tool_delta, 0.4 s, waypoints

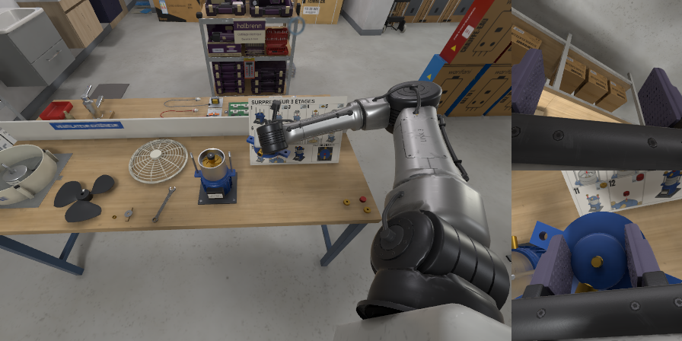R 43 528 545, -1 71 71, 100 0 1, 52. L -462 215 -50, 0 100 3, 88 -1 48, 94. Base. Head -62 52. Camera 804, 0 79 61, 100 0 0

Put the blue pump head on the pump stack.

R513353475531500469490 L500500500 B500500500
